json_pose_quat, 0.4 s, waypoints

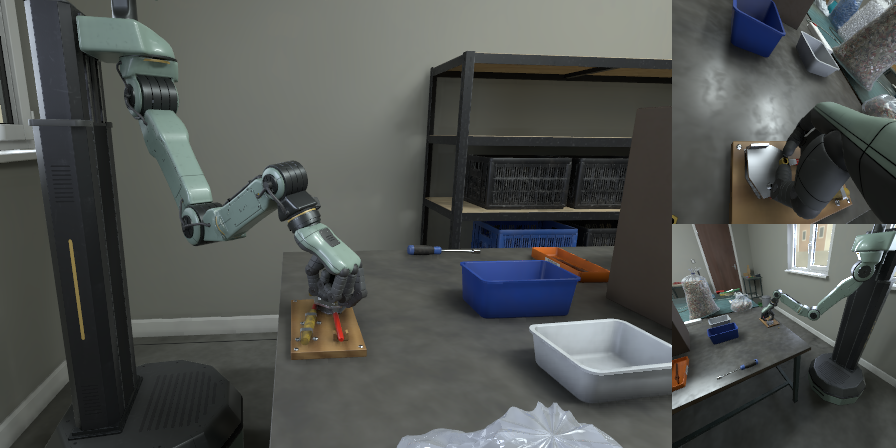R 482 -532 30, -7 8 -99, 73 -67 -11, 6, tips 21 39 128, 24 73 130, 8 54 76, -13 52 68. Base. Camera 316 -1266 361, 22 95 -22, 97 -22 1
{"arm": {"position": [0.482, -0.532, 0.030], "rotation": [0.050, -0.914, -0.401, 0.018], "gripper": 0.006, "thumb": [0.021, 0.039, 0.128], "index": [0.024, 0.073, 0.130], "middle": [0.008, 0.054, 0.076], "ring": [-0.013, 0.052, 0.068]}, "base": [0.000, 0.000, 0.000]}

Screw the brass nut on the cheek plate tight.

{"arm": {"position": [0.484, -0.531, 0.029], "rotation": [0.053, -0.736, -0.675, -0.003], "thumb": [0.022, 0.039, 0.128], "index": [0.024, 0.074, 0.130], "middle": [0.008, 0.055, 0.076]}}
